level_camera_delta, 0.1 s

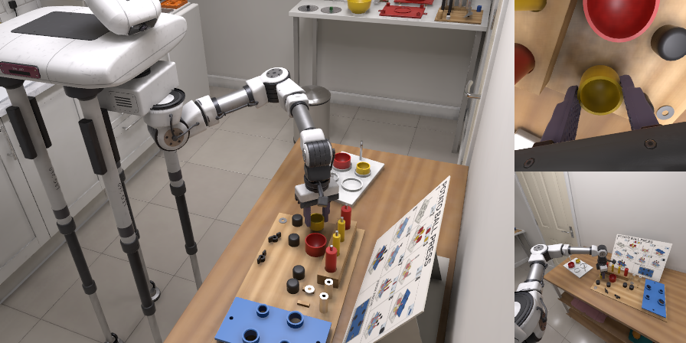R 113 918 1038, 0 100 0, -95 0 -30, 42. Base. Camera 967, -3 58 81, 100 6 0

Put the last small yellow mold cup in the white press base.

R506461520500500500489 B500500500
